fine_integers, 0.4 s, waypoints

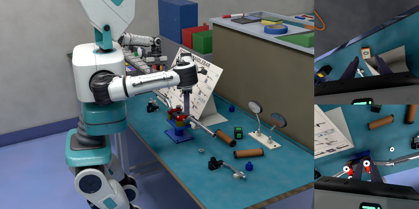R 429 13 148, 0 0 -100, -20 -98 0, 24. L 395 613 73, -2 -26 -97, 100 -5 -1, 62. Base. Camera 41 -1574 930, 14 90 -41, 98 -17 -5
42924,1330,14753,-31245,3102,30,2358,39487,61282,7325,21412,20344,-2867,6167,0,0,0

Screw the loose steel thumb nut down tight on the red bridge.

42877,1448,14749,-26361,17050,9,24,39470,61314,7314,21411,20313,-2885,6167,-2,5,1
